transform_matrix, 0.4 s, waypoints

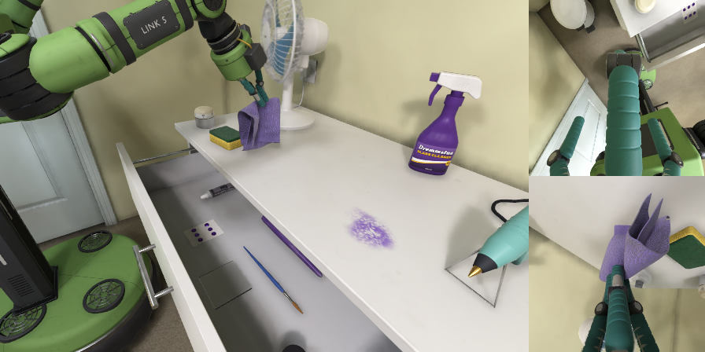R 572 -470 358, 58 8 -81, -80 25 -55, 4. L 452 -31 561, 0 0 -100, 0 -100 0, 102. Camera 240 -963 515, 49 70 -52, 83 -56 3
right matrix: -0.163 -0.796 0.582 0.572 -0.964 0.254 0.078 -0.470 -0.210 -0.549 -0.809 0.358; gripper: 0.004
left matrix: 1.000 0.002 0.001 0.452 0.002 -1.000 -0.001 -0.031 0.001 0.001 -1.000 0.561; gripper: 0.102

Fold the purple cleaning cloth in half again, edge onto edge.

right matrix: -0.162 -0.797 0.582 0.572 -0.964 0.254 0.079 -0.461 -0.211 -0.548 -0.809 0.360; gripper: 0.000
left matrix: 1.000 0.002 0.001 0.452 0.002 -1.000 -0.002 -0.030 0.001 0.002 -1.000 0.561
